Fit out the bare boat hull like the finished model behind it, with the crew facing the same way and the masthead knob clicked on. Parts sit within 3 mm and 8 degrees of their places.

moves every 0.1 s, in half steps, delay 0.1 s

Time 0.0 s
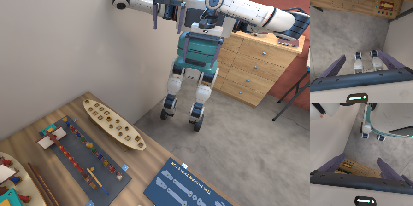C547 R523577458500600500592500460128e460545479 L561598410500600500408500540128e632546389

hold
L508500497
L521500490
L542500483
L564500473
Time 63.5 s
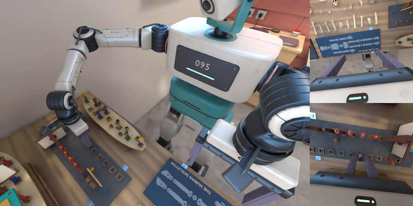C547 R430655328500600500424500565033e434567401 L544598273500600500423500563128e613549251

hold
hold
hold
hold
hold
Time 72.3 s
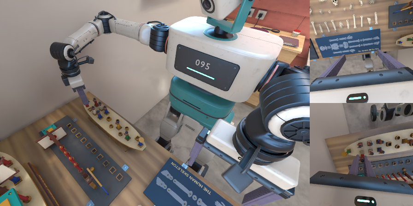C547 R421634374498600502564503423018e445564443 L544598273500600500423500563128e614549251

R503528504500462500500
R500520502500480500500
R500508500
hold
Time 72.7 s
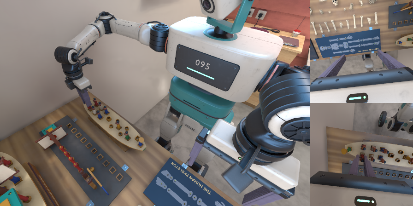C547 R422639374498600502577503436018e446565444 L544598273500600500423500563128e614549251

hold
R500504502
R500508502502502502500
R500514502
R500516500
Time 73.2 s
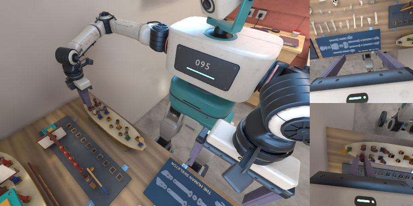C547 R422640374497600503577504436018e446565444 L544598273500600500423500563128e614549251

R500512500
R500510500
hold
hold
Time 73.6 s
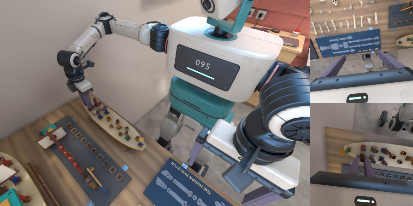C547 R422642374497600503577504436018e446565444 L544598273500600500423500564128e614549251

R500500500500500500511
hold
hold
hold
hold
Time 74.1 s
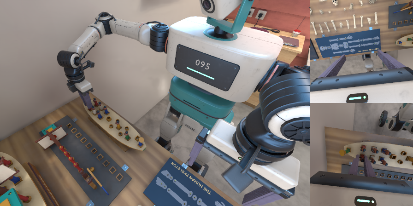C547 R422642374497600503577504436029e446565444 L544598273500600500423500564128e614549251

hold
R500498500
R500482500
R499462496500502500497
R497444480500516500500
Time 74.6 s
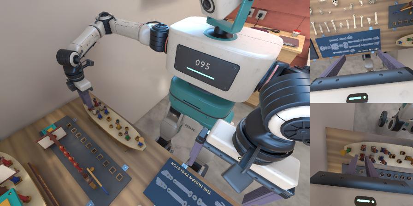C547 R422638374497600503576504435029e446565444 L544598273500600500423500564128e614549251

R493440461500536500500
R486460429500558498500e468478432
R482486404498574498500e462476409
R479498390498584500500e467478398
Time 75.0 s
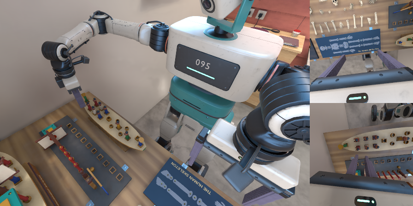C547 R418629356499600503537503407026e439561430 L544598273500600500423500563128e614549251

R479500386498586500500
R479500386496586501500
R479506386496586503500
R479524390496584503500
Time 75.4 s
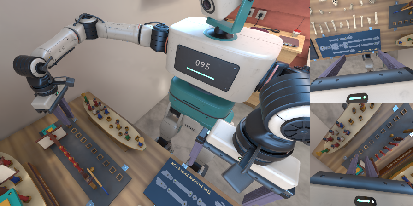C547 R414630335501600502480502402026e435559405 L544598273500600500423500564128e613549251

R481544400496580503500
R483552426496562503500
R488546453498540502500
R492528479498520502500
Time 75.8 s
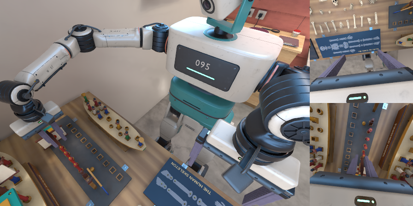C547 R411639318501600501437501422026e436563387 L544598273500600500423500564128e613549251

hold
R500502502498500500500
R500500502
R500504500
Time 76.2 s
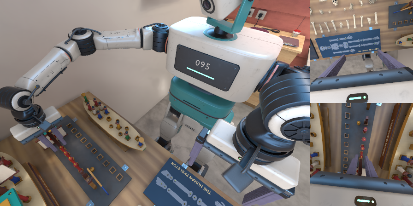C547 R411640317500600500435500424026e436563387 L544598273500600500423500564128e614549251

R500518500
R500534502498500500500
R500542502
R500540500
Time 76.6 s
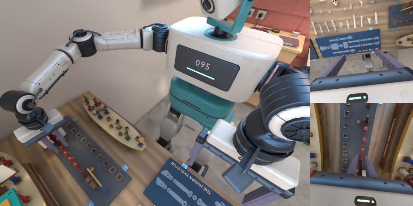C547 R411647317500600499435500424026e436566387 L544598273500600500423500563128e614549251

R500524498
R500508500500500500474
hold
hold
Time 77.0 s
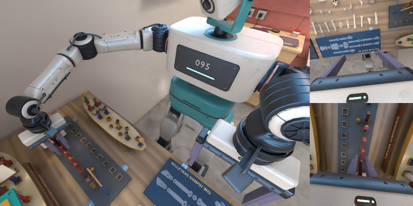C547 R411650317500600499435500424026e436568386 L544598273500600500423500563128e614549251

hold
hold
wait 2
R500490500
R500478500
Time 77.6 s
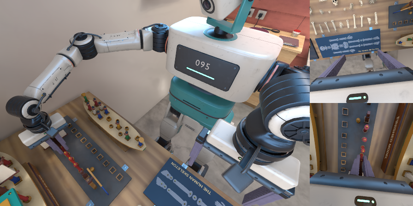C547 R411650317500600499435500424013e436567387 L544598273500600500423500563128e614549251

R507456505
R518434513
R543416529e493452546
R568410545e494450562
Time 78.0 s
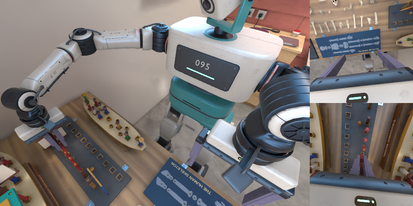C547 R414638319500600499435499424013e435560393 L544598273500600500423500564128e614549251

R585424559e496468574
R592448564e499482569
R596474565
R596496565
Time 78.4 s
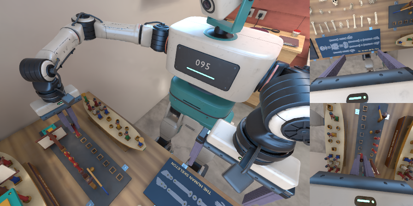C547 R432624331499600498435498424013e435555409 L544598273500600500423500564128e614549251

R592516564
R585532557
R564542542
R541542528
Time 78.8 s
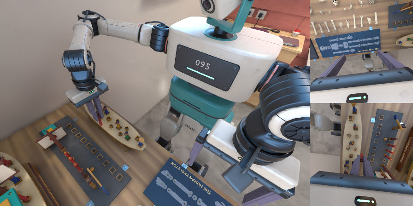C547 R451628344499600499435499424013e436558419 L544598273500600500423500564128e614549251

R520526513
hold
R500502500
hold
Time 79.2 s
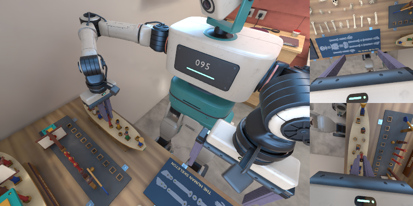C547 R455632347500600499435500424013e436560419 L544598273500600500423500563128e614549251

hold
hold
R500504500502500500500
R500508500504498497500
R500516500
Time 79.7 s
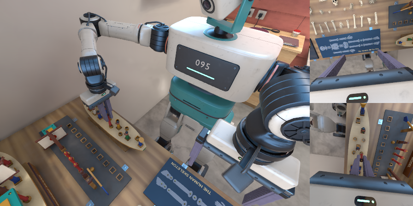C547 R455633347501600500435501424013e436560419 L544598273500600500423500563128e614549251

R500520500
R500516500
R500510500
hold
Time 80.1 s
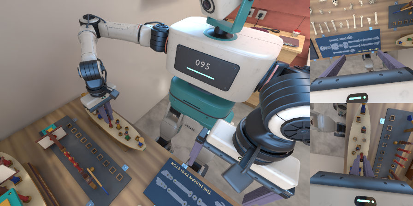C547 R455637347502600501436502423013e436561418 L544598273500600500423500564128e614549251

hold
R500500500500500500510
hold
hold
hold
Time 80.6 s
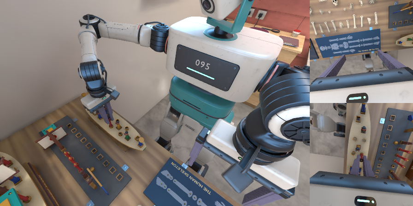C547 R455637347502600501436502423023e436561418 L544598273500600500423500564128e614549251

R500498500
R500482500
R500460498500500500504e502478500
R499432494
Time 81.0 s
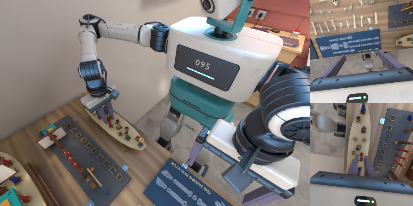C547 R455634347502600501436502423027e436559418 L544598273500600500423500564128e614549251

R492418489
R477434469
R460460446
R445484424
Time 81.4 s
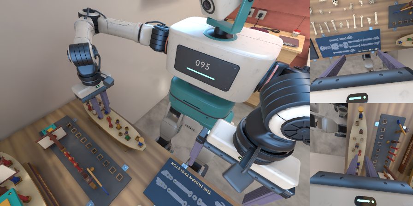C547 R451619341502600501436502423027e436554413 L544598273500600500423500564128e613549251

R436502409498500502500
R431530404e500502417
R431556404e505510410
R432576410e509526409
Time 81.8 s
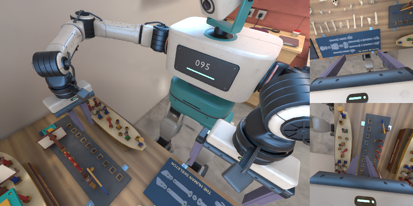C547 R437622322502600501436502423027e436554394 L544598273500600500423500564128e613549251

R437586417
R453574439
R469554461497500505500
R485528482
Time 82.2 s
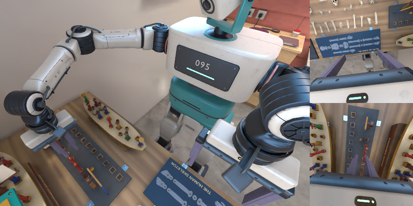C547 R426638307501600501436502423027e439562379 L544598273500600500423500564128e613549251

R495510495
hold
hold
R498518500
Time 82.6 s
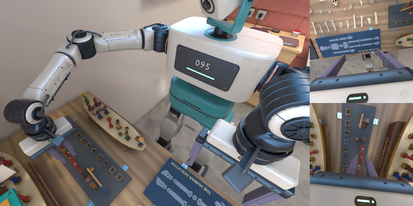C547 R425640305500600500436500423027e439563378 L544598273500600500423500564128e613549251

R498536500
R498544500
R500540500
R500524500
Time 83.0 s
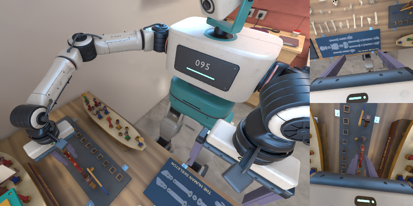C547 R424648305500600500436500423027e439566378 L544598273500600500423500563128e614549251

R500510500500502500473
hold
hold
hold
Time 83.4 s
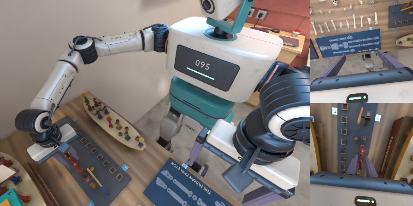C547 R424650305500600500435500424027e439567377 L544598273500600500423500563128e614549251

hold
hold
R500498500
R500490500
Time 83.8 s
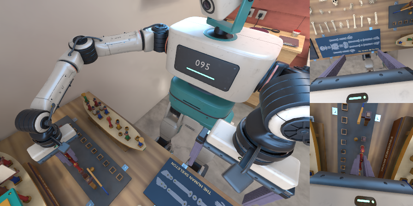C547 R424650305500600500435500424013e439567377 L544598273500600500423500563128e614549251

R502478502
R510456509
R523434518
R551416538
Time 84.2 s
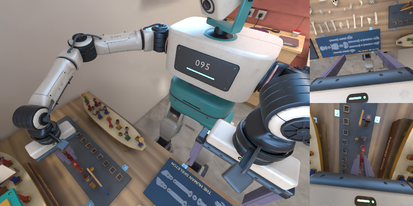C547 R426643307499600500435499424013e438563381 L544598273500600500423500564128e613549251

R577410560
R593424574
R601448580e495468564
R603474582
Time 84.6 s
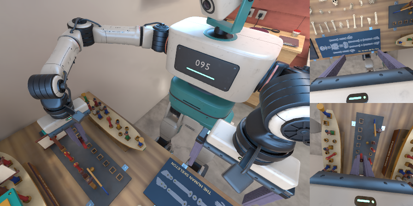C547 R443625319499600499435498424013e436554397 L544598273500600500423500564128e614549251

R605496582
R602516578
R593532574
R572542557
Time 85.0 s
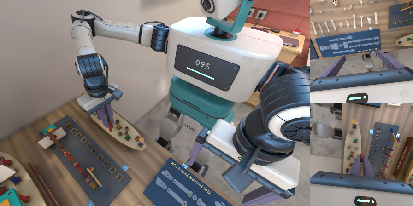C547 R465626337499600499435499424013e435555406 L544598273500600500423500563128e614549251

R547542537
R523526516
R507510505
hold
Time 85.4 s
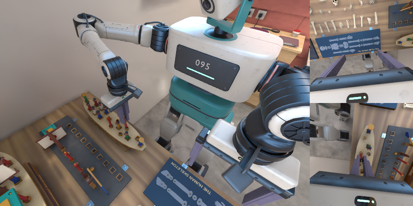C547 R474632343500600500435500424013e435557407 L544598273500600500423500563128e614549251

R500500500
hold
R500504500
R500508498498498500500
R502516498
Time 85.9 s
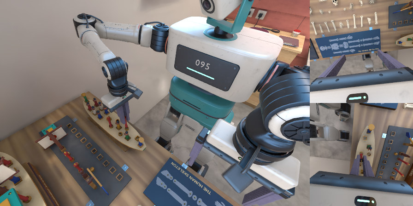C547 R474633343500600500435500424013e435558407 L544598273500600500423500564128e614549251

R502520500
R500516500
R500510500e501496496
hold
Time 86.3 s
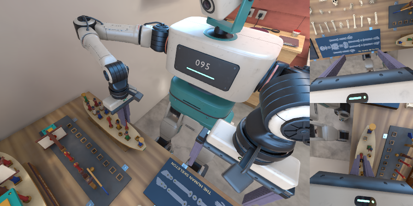C547 R474637343500600499436499423013e435559407 L544598273500600500423500564128e614549251

hold
hold
R500500500500500500510
hold
hold
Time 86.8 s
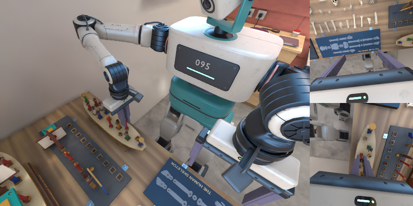C547 R474637343500600499436499423013e435558407 L544598273500600500423500564128e614549251

hold
R500498500
R500482500
R500460500
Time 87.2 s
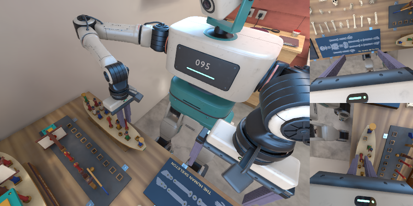C547 R474636343500600499436499423023e435558407 L544598273500600500423500564128e614549251

R500432500
R498414498502500500503
R487414484
R476430466
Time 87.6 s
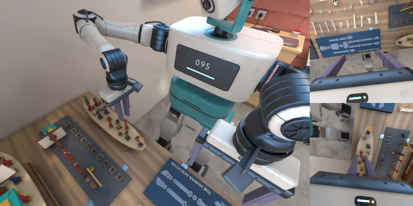C547 R474621343500600499436499423023e436552407 L544598273500600500423500563128e614549251

R457460438e504480461
R441490415e503488447
R433518404
R431542402
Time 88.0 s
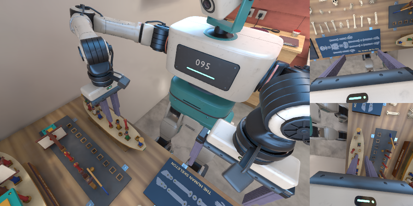C547 R463614328500600500436500423026e436549396 L544598273500600500423500563128e614549251

R429568400
R429586400
R431594402498498502500
R436592411
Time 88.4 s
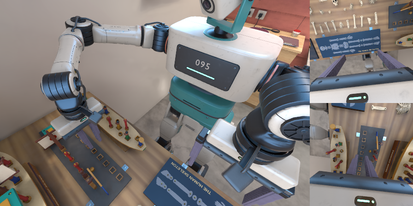C547 R446631304501600501436501423026e439558378 L544598273500600500423500563128e614549251

R453576435
R469556459
R484530478
R495512493
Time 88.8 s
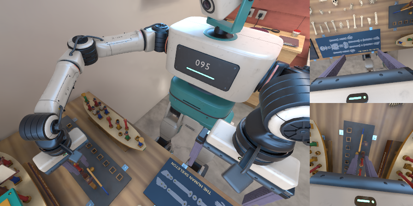C547 R439643294500600501436501423026e443565367 L544598273500600500423500564128e614549251

hold
hold
R498520500
R496538503
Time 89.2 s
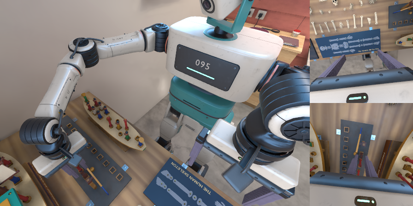C547 R439644293500600500436500423026e443566367 L544598273500600500423500564128e614549251

R498548502e503516493
R500542500
R500526500
R500512500500502500474
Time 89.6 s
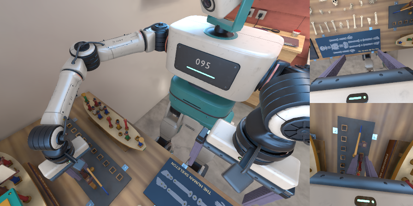C547 R438653294500600500436500423026e444569367 L544598273500600500423500563128e614549251

hold
hold
hold
hold
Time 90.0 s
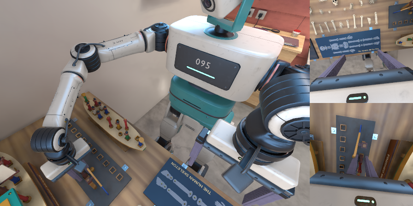C547 R438654294500600500436500423012e444569366 L544598273500600500423500563128e614549251

hold
R500498500
R500490500
R500478500
R502462502
